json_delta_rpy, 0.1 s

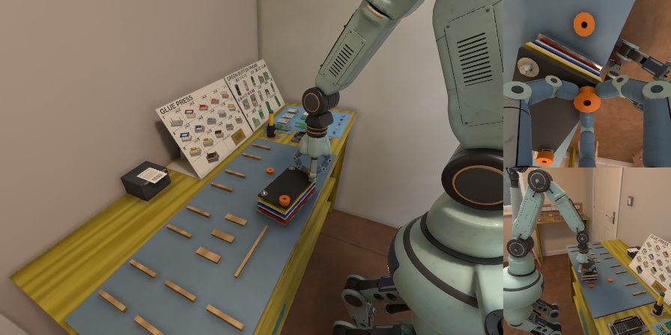R 323 -98 92, 1 0 -100, -98 18 -1, 24, tips 0 -20 132, 18 9 133, -18 10 132. Base. Camera 160 536 575, 43 -70 -58, -87 -49 -5

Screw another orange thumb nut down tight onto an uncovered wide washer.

{"arm": {"rotation": {"roll": 0.0, "pitch": 0.0, "yaw": 2.1}, "grip": 0.18, "thumb": {"thumb_x": 0.0, "thumb_y": -2.2, "thumb_z": 0.3}, "index": {"index_x": 2.3, "index_y": 1.2, "index_z": 0.8}, "middle": {"middle_x": -2.6, "middle_y": 1.1, "middle_z": 0.7}}}
